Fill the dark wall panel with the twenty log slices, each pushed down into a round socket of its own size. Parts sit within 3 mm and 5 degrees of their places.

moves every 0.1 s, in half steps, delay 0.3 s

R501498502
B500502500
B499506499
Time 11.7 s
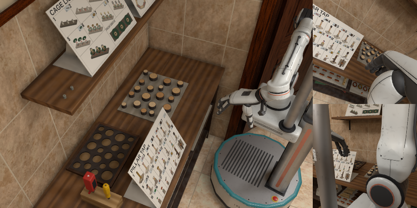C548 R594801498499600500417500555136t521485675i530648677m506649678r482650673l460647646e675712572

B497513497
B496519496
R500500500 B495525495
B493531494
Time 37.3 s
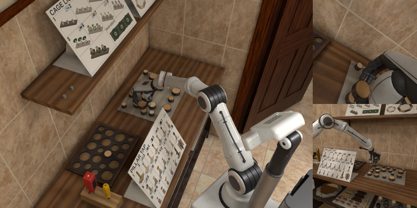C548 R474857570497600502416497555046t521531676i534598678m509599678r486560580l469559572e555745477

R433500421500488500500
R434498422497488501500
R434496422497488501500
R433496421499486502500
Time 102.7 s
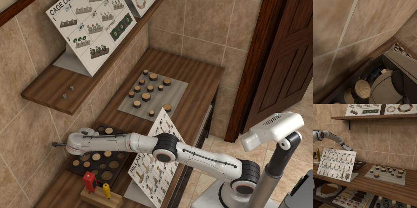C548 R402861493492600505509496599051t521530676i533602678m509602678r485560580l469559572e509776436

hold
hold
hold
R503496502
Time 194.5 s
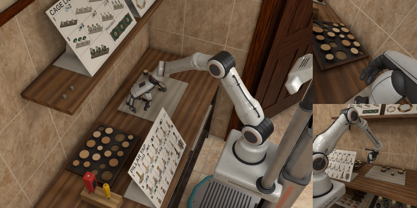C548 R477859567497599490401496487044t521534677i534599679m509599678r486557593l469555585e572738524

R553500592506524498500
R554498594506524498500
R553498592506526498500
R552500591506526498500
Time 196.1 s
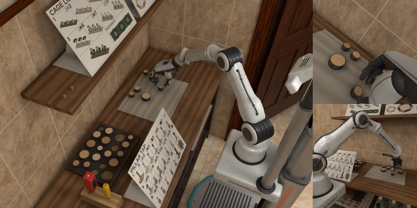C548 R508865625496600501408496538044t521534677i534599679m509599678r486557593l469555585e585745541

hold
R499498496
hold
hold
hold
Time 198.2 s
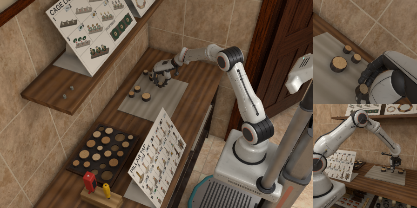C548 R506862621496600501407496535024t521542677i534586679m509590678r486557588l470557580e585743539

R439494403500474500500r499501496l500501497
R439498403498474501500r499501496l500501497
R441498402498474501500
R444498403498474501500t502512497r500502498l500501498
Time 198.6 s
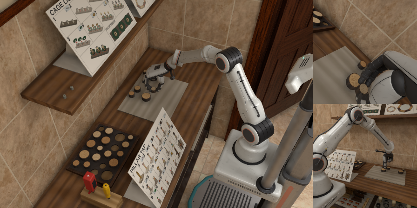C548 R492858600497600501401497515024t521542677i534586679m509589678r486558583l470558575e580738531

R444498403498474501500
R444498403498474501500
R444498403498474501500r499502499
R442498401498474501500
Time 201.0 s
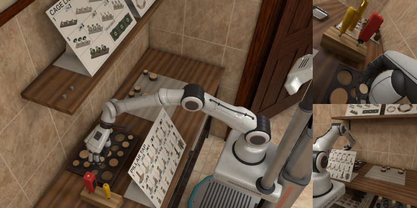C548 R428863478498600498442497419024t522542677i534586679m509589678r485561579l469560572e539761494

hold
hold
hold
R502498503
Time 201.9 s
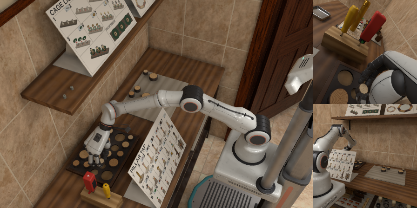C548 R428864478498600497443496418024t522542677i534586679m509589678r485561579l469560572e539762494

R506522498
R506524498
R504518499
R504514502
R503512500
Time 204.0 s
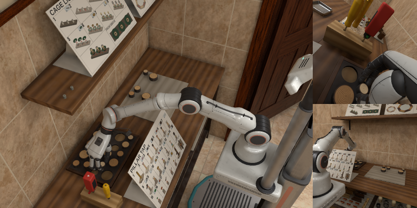C548 R429872477498600497443496418029t522540676i535588678m509592678r485561579l469560572e538765494

R515454546499520498500t500502500r501496506
R524468572499528498500t500501500m500499500r501497505l501500504
R529478592499534498500l500500503
R531488603499536498500r500500503
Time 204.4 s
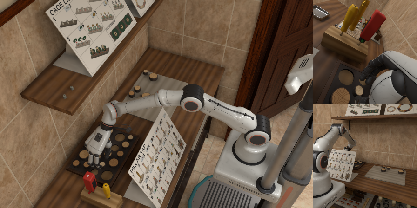C548 R429862481498600497438496422043t522534676i534598678m509598678r486558586l469556580e542757495

R531494603499536498500
R531498603498536497500r499501502l501499501
R531498603499536498500
R533500602499536498500r500501502
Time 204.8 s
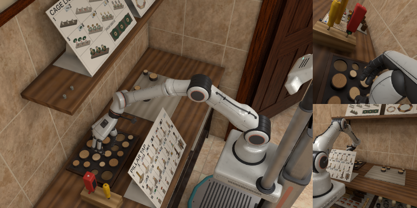C548 R434859498498600496422496438042t522535676i534598678m509597678r487555591l469556583e548750500

R533498602499536498500r500501501
R531498603499536498500
R531498603500536500500
R533500602502536499500
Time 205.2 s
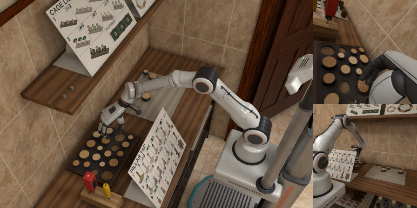C548 R441859520498600493408496462042t522535676i534598678m509597678r486556593l470555585e554745507

R531498603500536497500
R531498603499536498500
R531498603500536500500
R532498600500536500500
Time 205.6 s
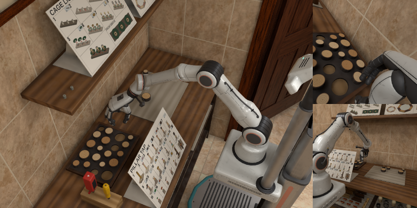C548 R448859543497600492401496489042t522535676i534598678m509597678r486557593l470555585e559742513

R530498601500536500500
R531498603500536500500
R531498603500536500500
R531498603500538500500
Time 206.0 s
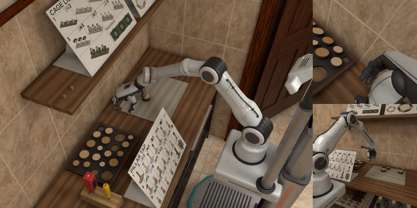C548 R454859565495599491401497516042t522535676i534598678m509597678r486557593l470555585e563742519

R530500601500538500500
R532500600503536500500
R532498600503536500500
R532498600500536500500
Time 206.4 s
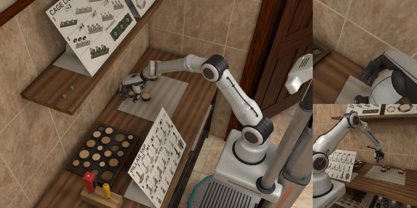C548 R461859588492599490410497543042t522535676i534598678m509597678r486557593l470555585e566745526

R531498603500538500500
R531500603503538500500
R530498601503538500500
R532498600501536502500
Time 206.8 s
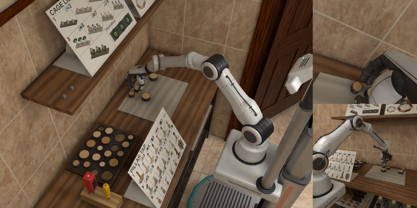C548 R468859613489599492427498569042t522535676i534598678m509597678r486557594l470555585e567751534

R532498600503536500500
R531500603503538500500
R529502600503538500500
R527510591503534500500
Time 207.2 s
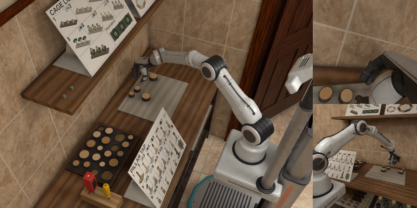C548 R473859632486599493446498584042t522535676i534598678m509597678r486557594l470555585e568757539

R524516579503530500500
R516524554503524500500
R509526530504518499500
R503516510504510499500
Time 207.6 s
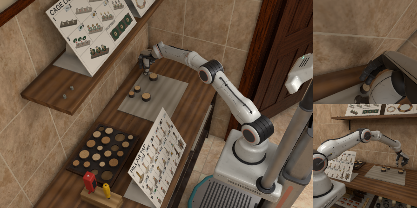C548 R480860654483599497471498596042t522535676i534598678m509597678r486557594l470555585e567771547

R498504501
hold
hold
hold
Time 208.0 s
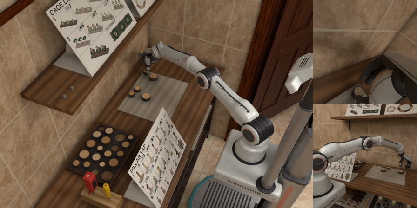C548 R482865663483598499484498599042t522535676i534598678m509597678r486557594l470555585e566783550

hold
R499496496
hold
R499498496
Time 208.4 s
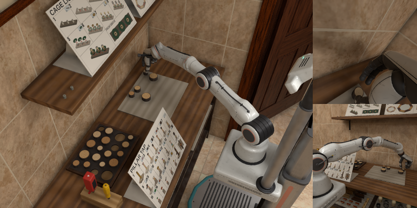C548 R482865663483599500484497599042t522535676i534598678m509597678r486557594l470555585e565783550

hold
R502498496
hold
R502504496t500504500i500494499m500495500
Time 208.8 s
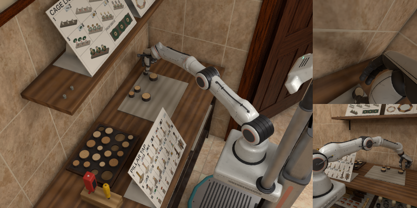C548 R482865663483599500484497599042t522535676i534598678m509597678r486557594l470555585e565783550

R502520496
R502530496i500494500m500495500
R500524497t499503500i500496500m500495500
R500514497t499503500i500496500m500495500
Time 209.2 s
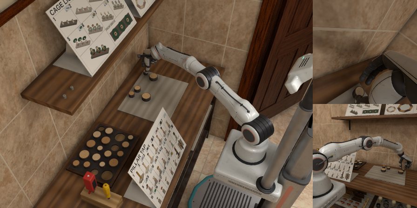C548 R482867662483599500484497599035t522538676i534594678m509594678r486557594l470555585e565783550

Rt500503500i500495500m500495500
Rt500499500i500496500m500499500
Rt500502500i500500499m500499500
Rt501508498i499499499m500497498r500501497l500501498
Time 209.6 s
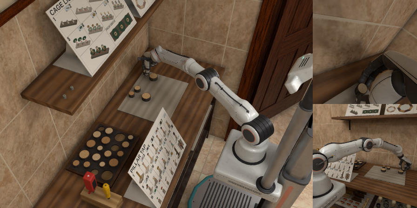C548 R482871662483599500484497599027t521540677i534589678m509589678r486557594l470555585e565785550

R500486497t501510498i499499499m500496498r500500496l501500496
R502462499i499497499r500500496l501501496
R497442490t500508498i500495499m500495498r500500496l501501496
R490444473t500510498r500500496l501501496
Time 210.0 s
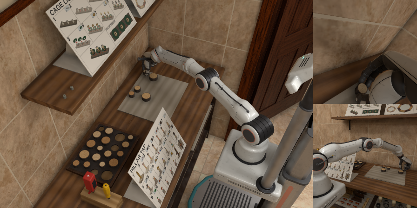C548 R482871662483599500484497599026t521541676i533589678m509588678r486557592l470556583e565785550

R477456447500498500500r500501496
R466470421t501511497i499495498m499494498r500501496l500501497
R456480404r500501496l500501497
R454490400499498498500r499501496l500501497
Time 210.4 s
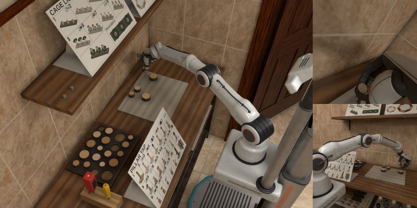C548 R480861658482598501484497599025t521542676i534589678m509588677r486557587l470557578e565778548

R452496401499496498500i499494499r499501497l500501497
R452498401
R452498401499498498500r500502498l500501498
R452498401499498498500
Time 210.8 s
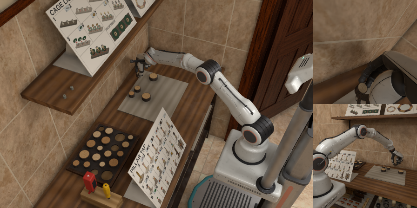C548 R470858638482598501482496598024t521542676i534589677m508587677r486558582l470558575e562763538

R452498404
R449498404499498498500m500496499r499502499
R450498401499496498500
R451498403
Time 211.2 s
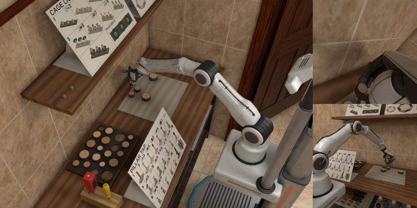C548 R460858617482598501481496598024t521542676i534589678m508587677r486560580l469559572e558755528

R450498405498498501500
R449500404498498501500
R449498404
R449498404500496500500
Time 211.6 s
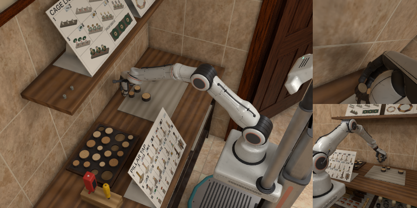C548 R447858593483598500479496598024t521542676i534589678m508587678r485561579l469559572e552753517

R450498405
R450498405
R449498404497498500500
R450500405497496500500
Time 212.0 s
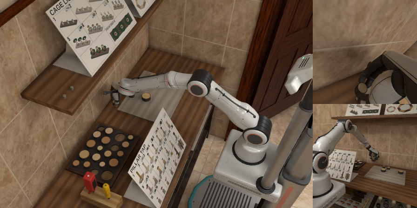C548 R437858575483598500478496597024t521542676i534589678m508587678r485561579l469559572e549753510

R454506410
R460512418500498500500
R468520434500498500500
R480524458
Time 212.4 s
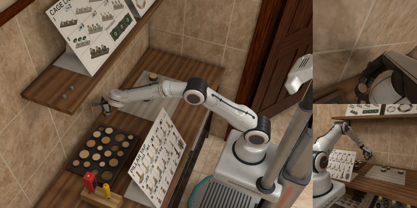C548 R425858554483599499476497597024t521542676i534589678m508587678r485561579l469559572e543757501

R491522480
R497512492
hold
Rt500510498
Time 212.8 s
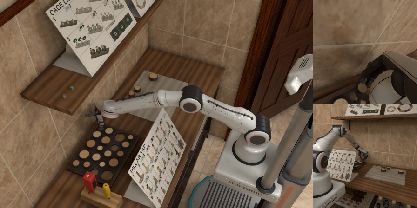C548 R419864541484599499476496597024t521542676i534589678m508587678r485561579l469559572e538764494

hold
hold
hold
R505498504
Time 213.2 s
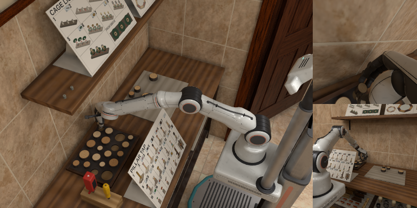C548 R418864541483599499475497597024t521542676i534589678m508587678r485561579l469559572e538765494

hold
hold
hold
R503506498
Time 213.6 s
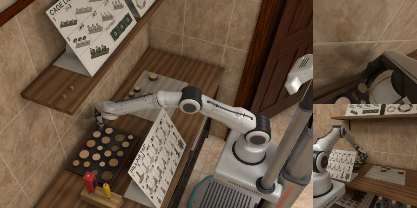C548 R419864541483599499475497597024t521542676i534589678m508587678r485561579l469559572e538764495

R507518495
R507522495
R503516498
R503514500
R503514500
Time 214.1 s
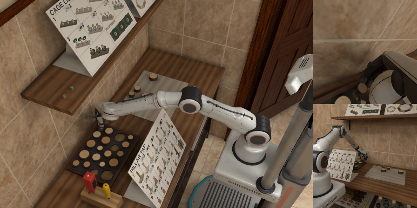C548 R419866541483599499475497597024t521542676i534589678m508587678r485561579l469559572e538765494

R503512500
R503510500
hold
hold
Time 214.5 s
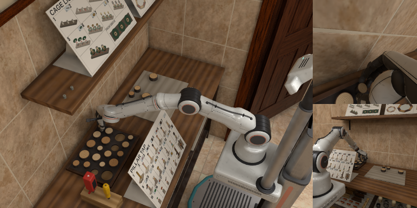C548 R419870541483599499475497597024t521542676i534589678m508587678r485561579l469559572e537767494

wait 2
Rt500508498i499495498m500497499
R503498500t500503500i500498500m500499500
R503496500t500499500i500501500m500501500
R501494502t500499500i500502500m500502500
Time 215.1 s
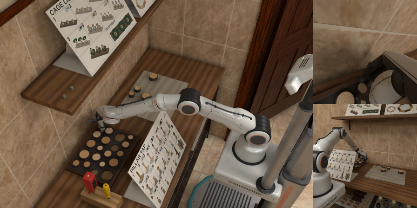C548 R419871540483599499475497597024t521542676i534588678m508587678r485561579l469559572e537767494

Rt500498500i500502500m500502500
R503490500i500502500m500502500
R503470500500498500500
R504448502502496499500i500502500m500503500r500499502l500499502
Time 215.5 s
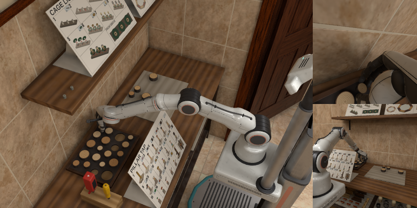C548 R419871541483599499475497597028t521540677i534590678m508588678r485561579l469559572e537767494

R515444514500490497500t500501500m500503500r501495505l501496504
R528456526500480497500r500497508l500498506
R547462550500472497500r500499505l502497506
R563466565500468497500r500500504l501499508
